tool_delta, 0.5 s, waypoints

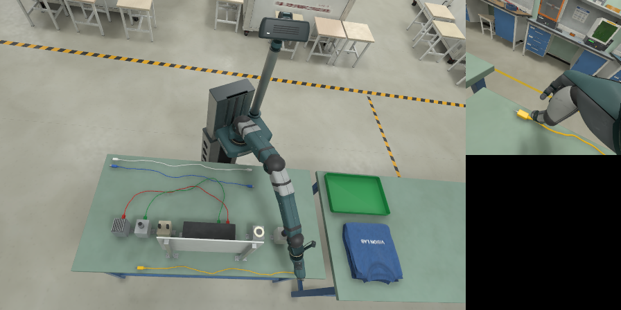R 532 1340 138, 35 94 -2, -5 0 -100, 18, tips 15 24 124, 15 70 125, 7 43 74. Base. Camera 2248, 12 85 51, 99 -14 0

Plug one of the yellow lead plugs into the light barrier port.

R496500577502498496499t500500500i500500500m500500501 B500500500
